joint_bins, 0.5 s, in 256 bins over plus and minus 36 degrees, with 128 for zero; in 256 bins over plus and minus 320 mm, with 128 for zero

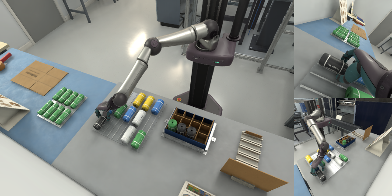R joints 48 89 52 40 71 -59 -71, 651 -489 34, 20 -14 -97, -11 -99 12, 53, tips 15 13 124, 23 81 126, 7 81 126, -10 40 66, -22 39 59. Torso joints 755. Base. Camera 1073 85 955, -55 -31 -78, -37 92 -11

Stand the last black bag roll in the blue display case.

128 128 128 128 128 128 128 90 128 132 128 128 125 128 128 125 128 128 128 128 128 128 128 128 128 128 128
